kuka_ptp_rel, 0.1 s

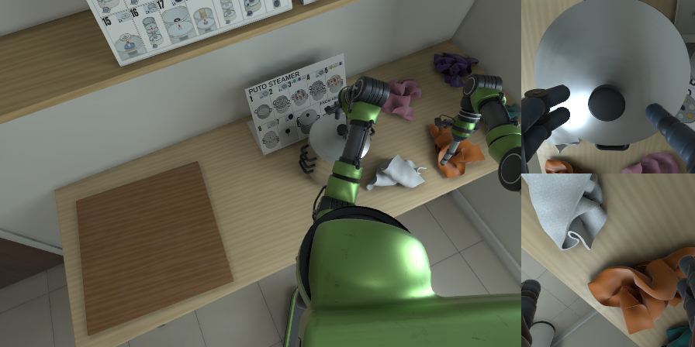R joints -4 58 21 3 -115 4, 696 -173 180, 7 1 -100, 100 0 7, 126, tips 0 -75 146, 12 74 147, -12 74 147. L joints -6 26 96 -21 -91 -150, 638 196 273, -6 -3 -100, 86 50 -6, 72, tips 0 45 146, 12 -44 147, -12 -44 146. Torso joints 733. Base. Camera 13 306 1131, 41 13 -90, 21 -98 -5

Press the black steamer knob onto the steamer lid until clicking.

R: PTP_REL {A1 -0.01, A2 -0.06, A3 0.13, A4 0.00, A5 -0.07, A6 0.01}
L: PTP_REL {A1 1.39, A2 -0.23, A3 2.06, A4 0.69, A5 -1.34, A6 -1.67}
L: GRIP(72.2)
